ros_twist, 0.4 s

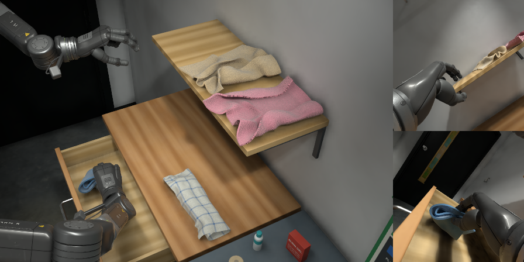R 475 25 750, 6 68 -73, 7 73 68, 5, tips 20 35 125, 24 56 127, 7 55 126, -10 43 56, -22 42 51. L 630 75 1126, 79 -21 -57, -55 15 -82, 40, tips 15 -19 124, 24 -75 125, 6 -75 125, -10 -40 66, -21 -39 59. Base. Camera 348 -911 1771, 32 66 -68, 89 -45 -1

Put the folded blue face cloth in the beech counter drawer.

right_twist: {linear: {x: 0.002, y: -0.009, z: -0.010}, angular: {x: -0.03, y: -0.01, z: -0.02}}
right_gripper: {position: 0.000}
right_thumb: {thumb_x: 0.000, thumb_y: 0.000, thumb_z: 0.000}
right_index: {index_x: 0.000, index_y: 0.000, index_z: 0.000}
right_middle: {middle_x: 0.000, middle_y: 0.000, middle_z: 0.000}
right_ring: {ring_x: 0.000, ring_y: 0.000, ring_z: 0.000}
right_little: {little_x: 0.000, little_y: 0.000, little_z: 0.000}
left_twist: {linear: {x: 0.000, y: 0.000, z: 0.000}, angular: {x: 0.00, y: 0.00, z: 0.00}}
left_gripper: {position: 0.040}
left_thumb: {thumb_x: 0.000, thumb_y: 0.000, thumb_z: 0.000}
left_index: {index_x: 0.000, index_y: 0.000, index_z: 0.000}
left_middle: {middle_x: 0.000, middle_y: 0.000, middle_z: 0.000}
left_ring: {ring_x: 0.000, ring_y: 0.000, ring_z: 0.000}
left_little: {little_x: 0.000, little_y: 0.000, little_z: 0.000}
cmd_vel: {linear: {x: 0.000, y: 0.000}, angular: {z: 0.000}}
